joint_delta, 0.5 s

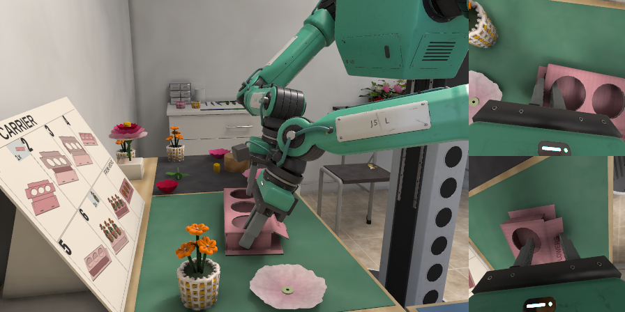R joints 48 0 -79 86 34 -97 6, 496 119 42, 21 -6 -98, -93 29 -22, 50. L joints 46 53 -75 102 41 -53 -138, 598 279 23, 45 -12 -88, -27 -96 -1, 12. Torso joints 711. Base. Camera 816 843 346, -32 -91 -27, -94 33 0

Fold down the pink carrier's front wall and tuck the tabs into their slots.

R491499554415599536414501 L500497499493504506494488 T499 B500500500
